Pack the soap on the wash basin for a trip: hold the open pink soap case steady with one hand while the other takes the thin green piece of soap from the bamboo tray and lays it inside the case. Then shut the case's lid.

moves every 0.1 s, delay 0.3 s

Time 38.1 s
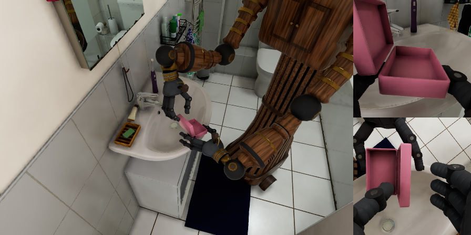C549 R499659393517588456421486440045t500468645i523530646m500531647r477530647e554640465 L518687390447507585585508552060t500541645i523422645m500464646r477422645e613643380

R467504508492522499500t500502500i500499500m500499500r500499500
R465508508491521498500t500506499i500498500m500497500r500497500
R460516509492518500500t500500501i500501500m500500501r500500501
R454523509494515503500t500499500i500499500
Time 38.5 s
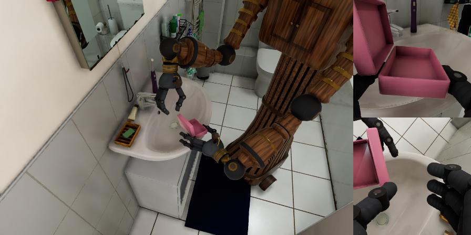C549 R488656397497586450409476466036t500472645i523527646m500526646r477526647e554643470 L518687390447507585585508552060t500541645i523422645m500464646r477422645e613643380

R453528508496511505500t500498501r500501500
R454532507497509506500
R456531506495510504500i500500501
R461527505493512501500
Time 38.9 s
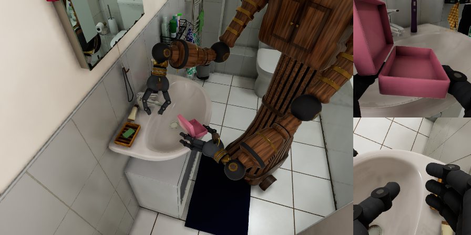C549 R471663400482580443404474494032t500475645i523526646m500525647r477525647e549644478 L518687390447507584585508553060t500541645i523422645m500464646r477422645e614643380

R468523504492513499500
R475520503492512498500
R482519502494509499500
R487517500496507499500
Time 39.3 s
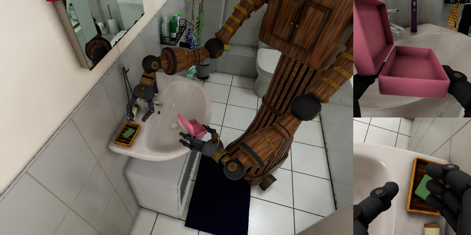C549 R451676403469575441405470512034t500474645i523525647m500525647r477525647e543640481 L517687390447507585585508552060t500541645i523422645m500464646r477422645e613643380

R493514497
R497509497
R500505499
R501501500500501500500
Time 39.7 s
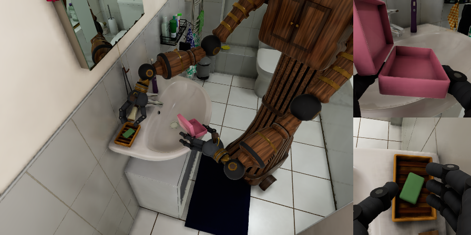C549 R442684404463570440407475528034t500474645i523525647m500525647r477525647e539637481 L518687390447507585585508552060t500541645i523422645m500464646r477422645e613643380

R502499501
R502499501 L501498501
hold
L500500498
